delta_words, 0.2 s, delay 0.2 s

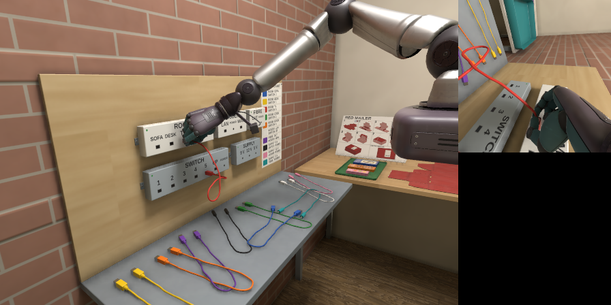R -129 164 797, -59 66 46, -62 0 -79, 0, tips 19 38 103, 20 51 105, 7 45 64, -10 42 56, -22 41 51. Base. Camera 1278, -1 24 97, 100 4 0

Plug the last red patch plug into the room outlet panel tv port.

R right 3 up 3 near 1 tipaway 0 open 17t498486505i497520503m500498509r500498510l501498506 B500500500
